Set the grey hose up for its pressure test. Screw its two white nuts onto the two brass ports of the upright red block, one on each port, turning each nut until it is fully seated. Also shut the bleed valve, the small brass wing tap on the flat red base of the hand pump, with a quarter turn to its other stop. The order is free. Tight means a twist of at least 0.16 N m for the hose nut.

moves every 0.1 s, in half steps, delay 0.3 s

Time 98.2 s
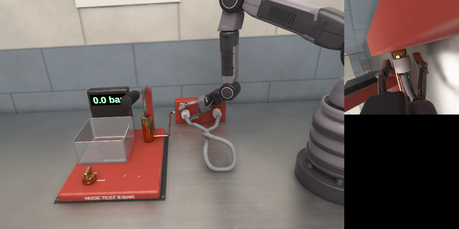C525 R507599468428557540562579500046

R508482501500500474500
R496486499502500466500
R492486501500500464500
R490488500500500464500
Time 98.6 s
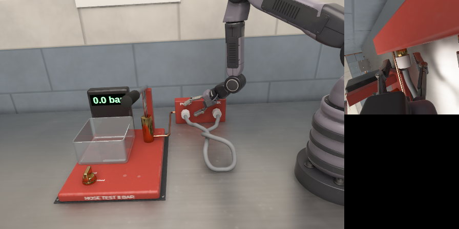C525 R512594468432561540567575499046

R492488501500500462500
R498488500500500462500
R504490501500500464500
R510496500499500467500
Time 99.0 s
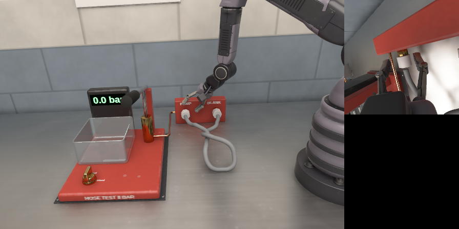C525 R511591468449576540583555500046

R516498499498500473500
R521500497498500475500
R522500500500500476500
R522500500500500474500
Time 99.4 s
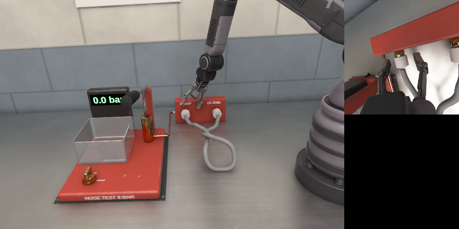C525 R511589468471587540595532500046

R525500498500500474500
R531500497499500469500
R535500498498500463500
R537502496498500461500
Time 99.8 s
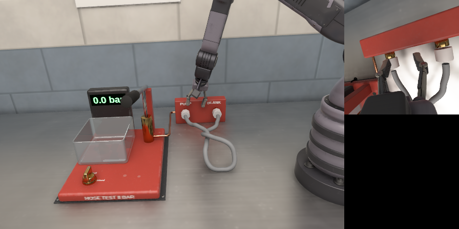C525 R515589468487591539599515499046

R537500496498500461500
R535500498498502461500
R531500497498500461497
R523504498498500463500
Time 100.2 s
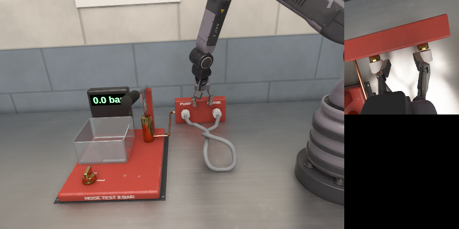C525 R522589468509592538600490500046

R512506500500500464500
R502510500500500462500
R496512499500500462500
R492514499500500464500
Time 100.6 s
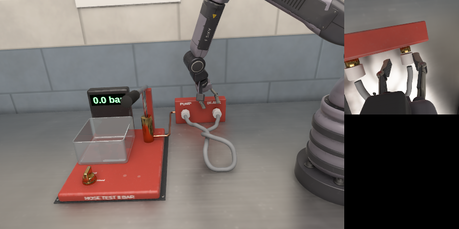C525 R529589467534586537593463500043

R492512501501500468500
R494510501500500476500
R496506499501500482500
hold
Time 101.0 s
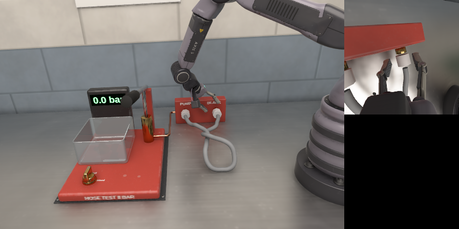C525 R528592467556574537580439500043

R498502500500500498500
hold
R500500500
R502500500
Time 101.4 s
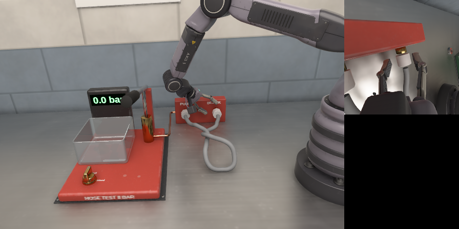C525 R527593467566565537571429499043

R508508501
R516516501500500500494
R522520500
R522520500500500500490
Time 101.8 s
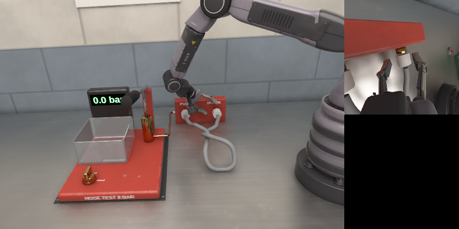C525 R527593467566566537571429499043

R518516501
R514510500
R508498501
R504490501500500498497
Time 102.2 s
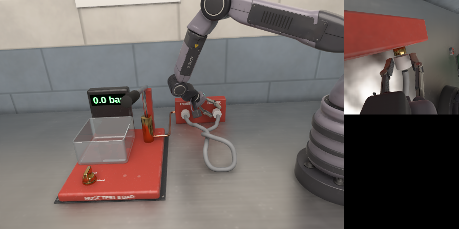C525 R532597467566565537571429499033

R500484500
R500482500
R500484500
R502488500499502496490
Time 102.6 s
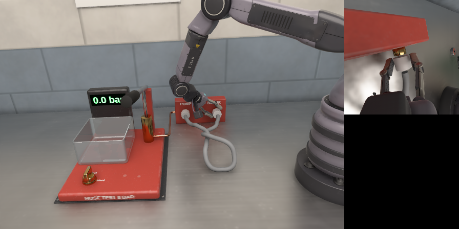C525 R532598467565566537571430500034

R504492501
R506494501501500496486
R504502501
R502512500501502496504
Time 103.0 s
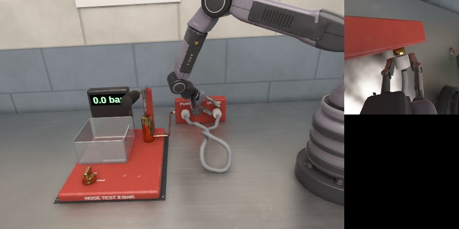C525 R530595467565566537572430500027

R504520501
R504520501498500498518
R504518501
R506518501
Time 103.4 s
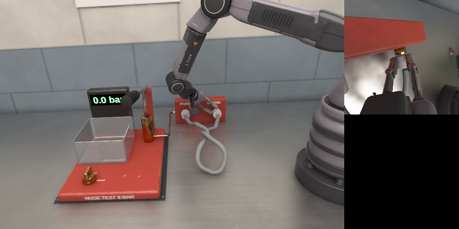C525 R529595467566566537571430499019

R510516500500500500496
R512516500
R512502500
R508490501
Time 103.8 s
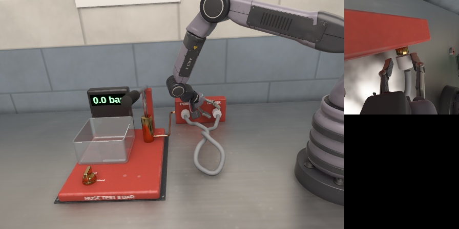C525 R531598467567565537570428500037

R502484500
R498482502500500500495
R496482501
R500482500500502498492
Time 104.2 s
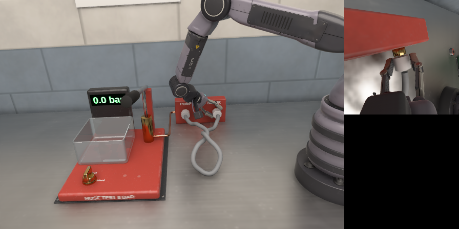C525 R532598467566566537571429500034

R502486500
R506492501501500496488
R502500500501500496500
R500510500501502496503
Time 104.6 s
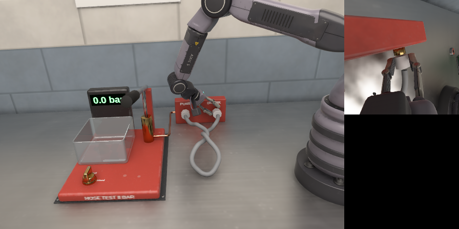C525 R530595467565567537572430500027

R502516500
R504520501500500498518
R506520501
R508518499
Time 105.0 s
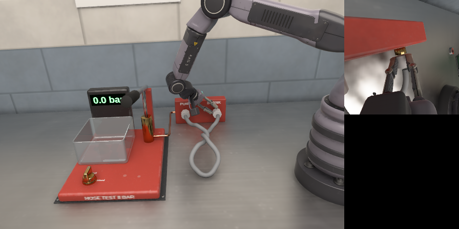C525 R529595467566566537571430499019

R510516500498500500495
R512518500
R512504500
R506488501
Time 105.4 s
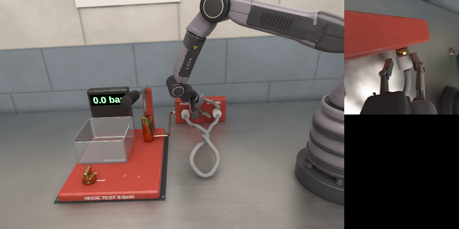C525 R531598467567565537570429499037

R502482500
R498482500502500500496
R496482499
R498482500500502498492
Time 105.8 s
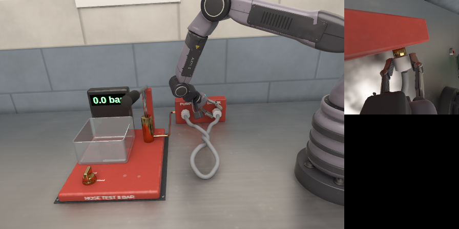C525 R532598467566566537570429500033

R502484500
R504490501499500496488
R504500501
R500510500501502496503
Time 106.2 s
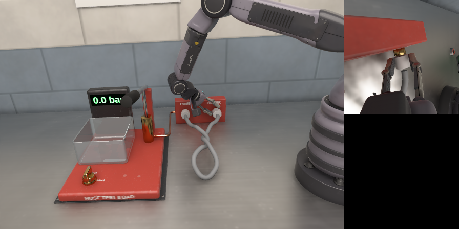C525 R530595467565566537572430499027

R502516500
R502520500500500498517
R504520501
R508518499
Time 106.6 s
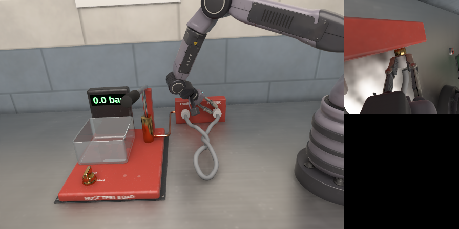C525 R530595467566566537571430499017

R512516500500500500496
R514516500
R512504500
R508488499
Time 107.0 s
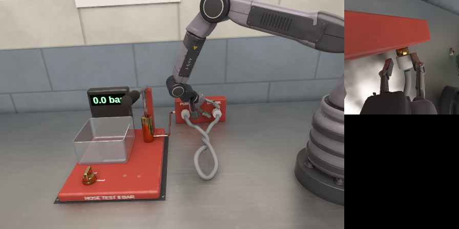C525 R530598468567565537570428499037

R502482500
R498482502500500500495
R496482501
R498480502500502498492
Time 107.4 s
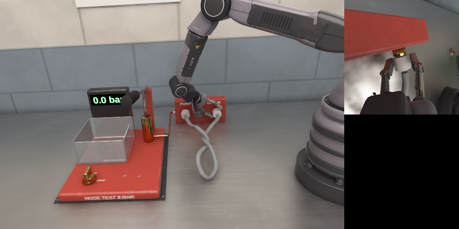C525 R532598467566565537571429500034

R500484500
R504488501500500498487
R502498500
R500506500
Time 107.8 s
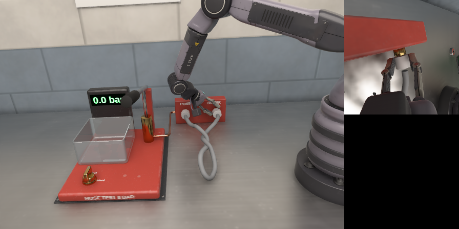C525 R531595468565566537571430500027

R502514500501502496508
R502518500501502496517
R506522501498500498500
R512522500498500500508
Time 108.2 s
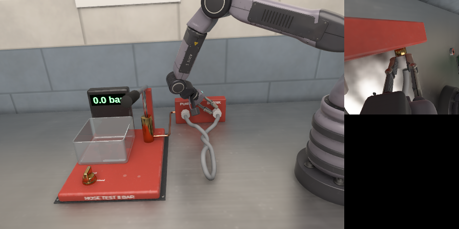C525 R530595468565566537571430500017

R516522501
R516520499
hold
R504514499
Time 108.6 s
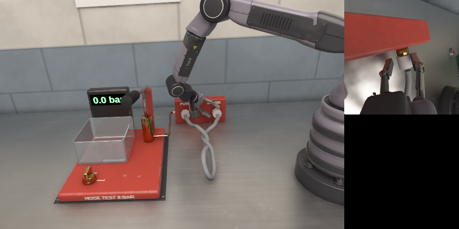C525 R530597468567565537570428499035

R500512500499500504507
hold
hold
hold
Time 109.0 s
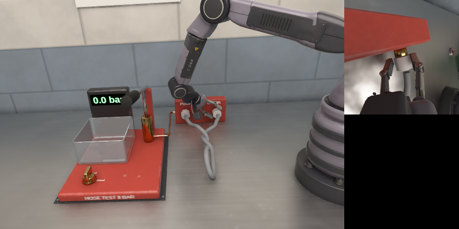C525 R532599468567564537569428499035

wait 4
R502496500
R504484501
R500480502
R496480501500500498505
R496482501
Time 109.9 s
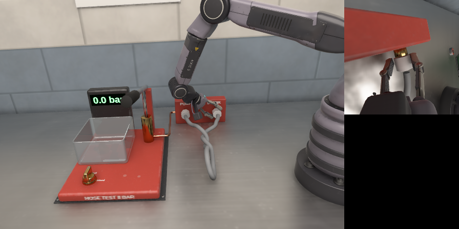C525 R532598468567565537570428499033

R496482501502500498490
R500482500
R502486500501502496487
R502496500
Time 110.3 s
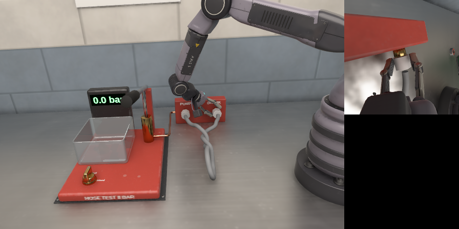C525 R531597468565566537571430500032

R500506500
R502512500501500496508
R504518501500500498517
R508522501
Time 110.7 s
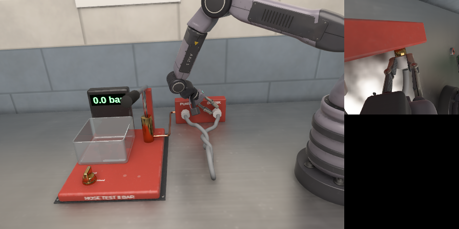C525 R530595468565566537572430499018

R512522500498500500507
R516522499
R518520499
R514520500
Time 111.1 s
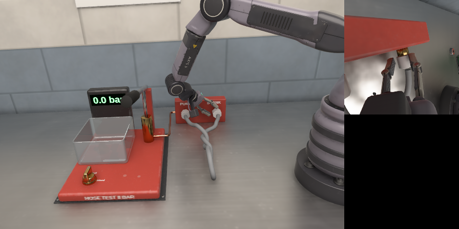C525 R529597468566565537571429499033

hold
hold
R504516499499500504506
hold
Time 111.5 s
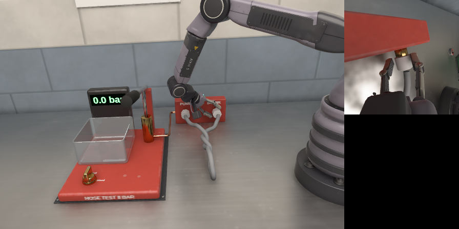C525 R531598468567564537569428500035

hold
R508512499
R512512500499502504490
R510510500499502508500
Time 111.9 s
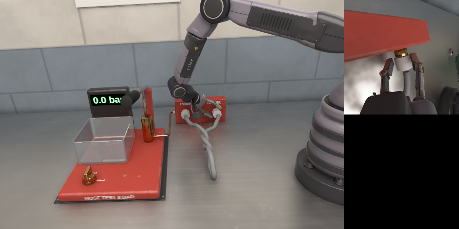C525 R532598468567564537569428499035

R510508500498500510500
R510508502499500520500
R510506502499500530500
R510508502500500536490
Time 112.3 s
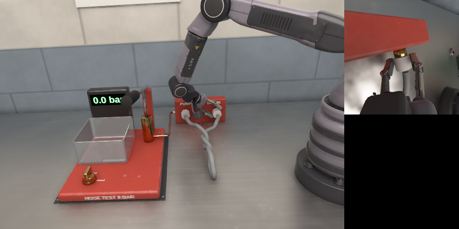C525 R532598468566565537571429499033

R510508502500500536500
R510508502500500536500
R510508502500500536500
R508510501500500538500
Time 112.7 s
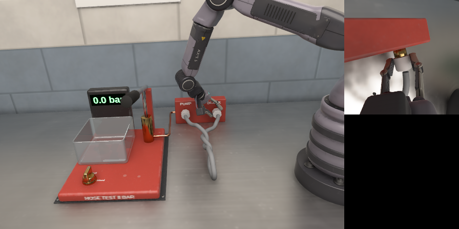C525 R533598468553576537582443499032

R506508503500500538500
R506506503498500536500
R503504505498500534500
R501504504501500533500
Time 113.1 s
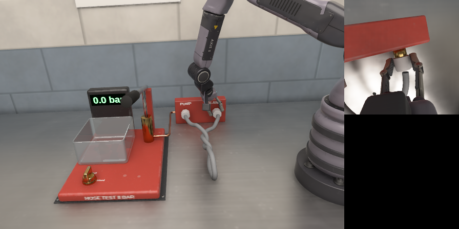C525 R534598468531587538594466500033

R501502504501500533500
R501500504501500531500
R501500504499500528500
R501498504499502530500
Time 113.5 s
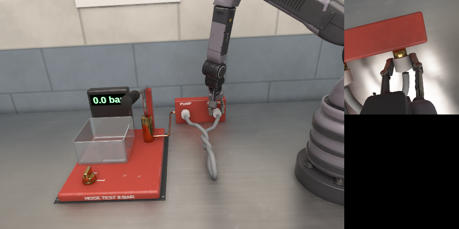C525 R535598468509592538600490500032

R501498504499502530500
R502496502501500531500
R502496502502500527500
R502498502500500522500
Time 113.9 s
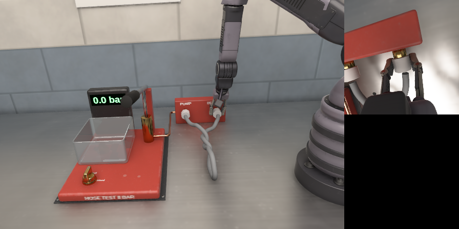C525 R535599468491592537600510500032

hold
hold
R500498502499500504514
hold
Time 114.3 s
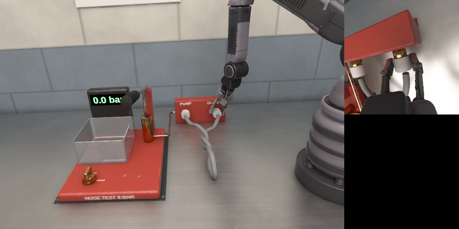C525 R536599468477590538597526499032

hold
hold
hold
hold
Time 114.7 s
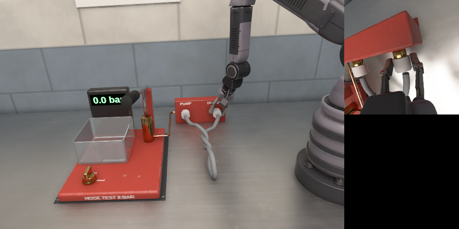C525 R536598468474589537596528499037

R500494500
R504484499
R507470497
R505456493500500498524
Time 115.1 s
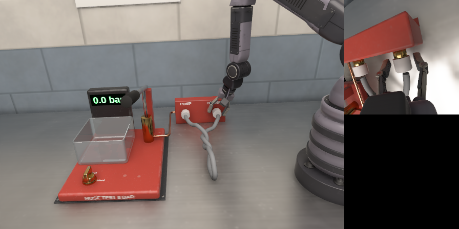C525 R536598468474589537596529499046

R501444484499500492500
R494436475500500488500
R487442471500500486500
R483450469500500486500
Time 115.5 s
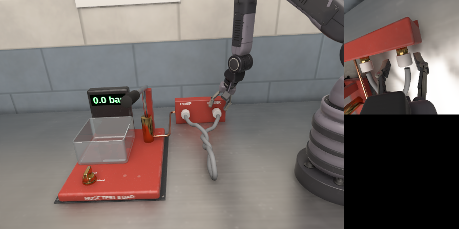C525 R537591467475589538596528499050

R483454469500500486500
R485458471500500488500
R484462473500500488500
R486462473500500488500
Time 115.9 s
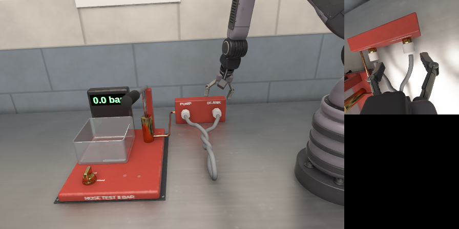C525 R534579460484591538598518499070

R488468478500500490500
R491476482499500494500
R496488489499500496500
hold
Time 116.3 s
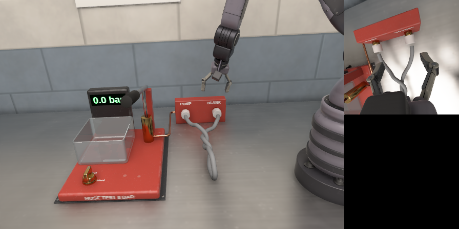C525 R530570455491592538600510499070

hold
hold
R500500500
hold
